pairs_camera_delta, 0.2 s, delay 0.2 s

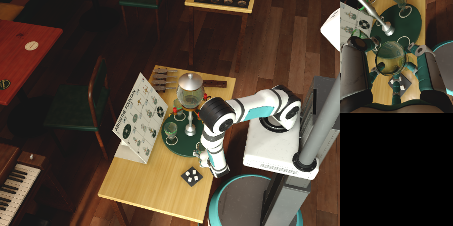R 178 199 1717, -16 -17 97, 20 96 20, 74, tips 0 -65 147, 39 -11 150, 21 29 147, -20 29 147, -38 -11 150. Base. Camera 1609, -5 -62 -78

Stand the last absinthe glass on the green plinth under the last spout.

position x=+3 y=-56 z=+67 rotation rx=+0.2 ry=-0.1 rz=+0.1 grip=-2 thumb thumb_x=+0 thumb_y=+0 thumb_z=+0 index index_x=-9 index_y=+2 index_z=-2 middle middle_x=-1 middle_y=-2 middle_z=-1 ring ring_x=+0 ring_y=+0 ring_z=+0 little little_x=+8 little_y=+1 little_z=-2 | base forward=+0 left=+0 turn_left=+0.0
